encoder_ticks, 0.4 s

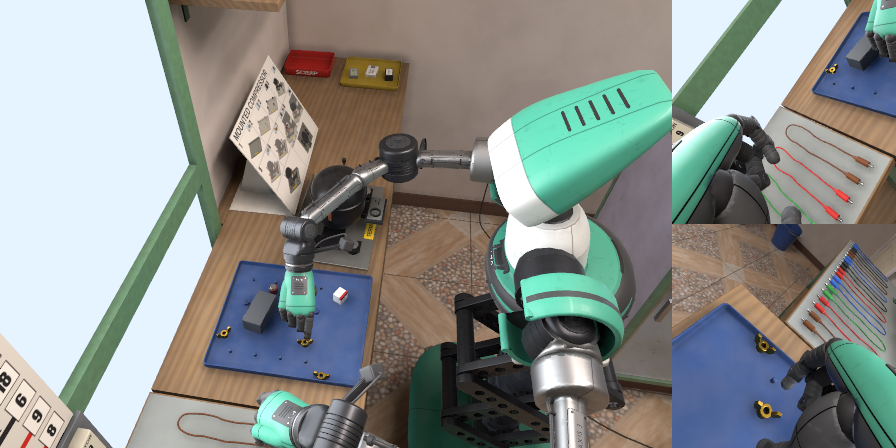R joints 92 12 -84 72 106 -63 -44, 520 113 869, -1 0 -100, -12 99 0, 34, tips 15 13 124, 15 80 125, 6 44 75, -10 40 66, -21 39 60. L joints 108 90 -76 100 105 -74 -18, 488 418 1037, 2 -1 -100, -87 49 -2, 27, tips 16 -18 106, 17 -76 107, 6 -43 74, -10 -40 66, -21 -39 59. Torso joints 191. Base. Camera 374 719 1848, 9 -68 -73, -99 -14 0
3097,2190,1094,2863,3252,1329,1551,34,15,13,124,15,80,125,6,44,75,-10,40,66,-21,39,60,3277,3069,1181,3187,3247,1204,1846,27,16,-18,106,17,-76,107,6,-43,74,-10,-40,66,-21,-39,59,191,0,0,2048

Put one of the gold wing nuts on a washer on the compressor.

3082,2154,1095,2820,3251,1325,1508,34,15,14,124,15,80,125,6,43,75,-10,40,66,-21,39,59,3277,3068,1181,3188,3243,1204,1849,27,16,-17,107,17,-75,107,6,-43,73,-10,-40,65,-20,-39,59,191,0,0,2048
